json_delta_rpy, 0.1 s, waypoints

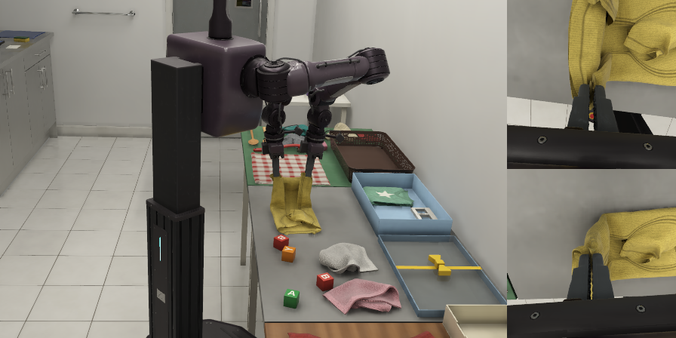R 394 -96 935, -9 6 -99, -58 -81 0, 2. L 299 -29 937, 9 -5 -99, -58 -81 -1, 5. Base. Camera -1079 -1383 1705, 64 68 -37, 74 -67 4

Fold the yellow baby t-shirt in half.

{"right": {"position": {"x": -4.7, "y": -6.0, "z": 2.1}, "rotation": {"roll": -1.3, "pitch": -1.6, "yaw": 0.1}, "grip": 0.00}, "left": {"position": {"x": -4.4, "y": -6.6, "z": 2.5}, "rotation": {"roll": 0.2, "pitch": 0.6, "yaw": 0.1}, "grip": 0.00}, "base": {"forward": -0.1, "left": 0.0, "turn_left": 0.0}}
